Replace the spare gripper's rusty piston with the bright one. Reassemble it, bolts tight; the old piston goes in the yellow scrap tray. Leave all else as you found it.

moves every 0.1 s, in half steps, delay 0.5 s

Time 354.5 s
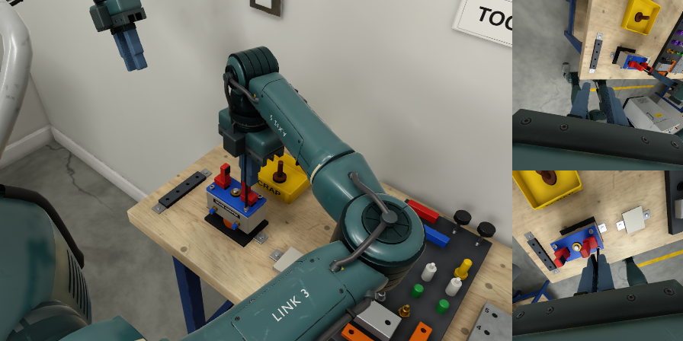C544 R497642385499600499566500425004e532598318 L444617437528590466569457442025e366585418

hold
hold
R502502500500550500500
R504502498500600500500
R506502496500616500500
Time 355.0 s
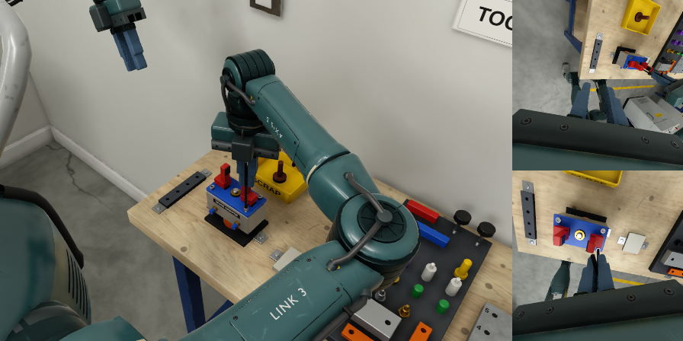C544 R496644385499600498597500478004e531599319 L444617437528590466569457442025e366585418

R504502496500616498500
R502502494500618498500
R502502494500618498500
R500502494500616500500e506492490
R498502496500616500500
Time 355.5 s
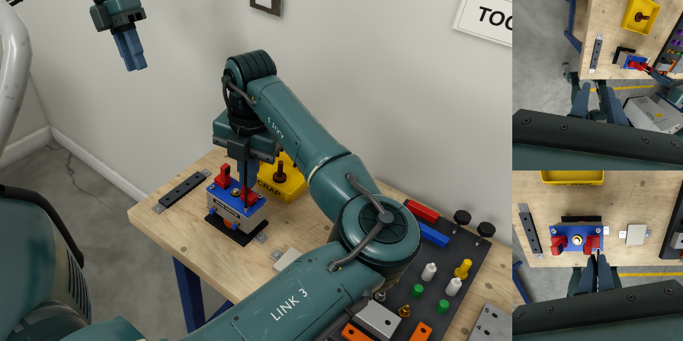C544 R497644385499600498589500454004e532599319 L444617437528590466569457442025e366585418

R498502496500616498500
R496502496502616498500
R496504498502616498500
R494504500502614500500
R494504500500616500500
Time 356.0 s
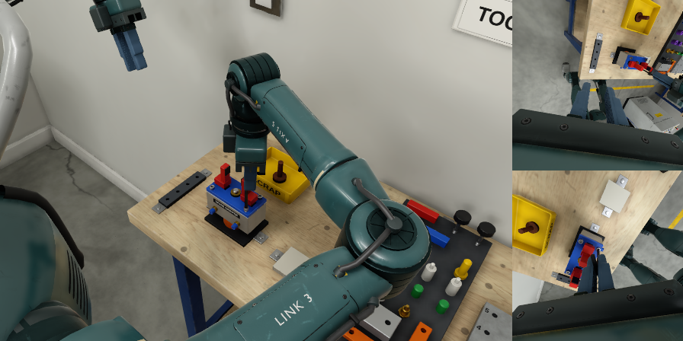C544 R498644383498600500487500401004e533598317 L444617437528590466569457442025e366585418

R494504502500616498500
R494504504500616498500
R496504504502616498500
R496504506502616498500
R498504506502616498500
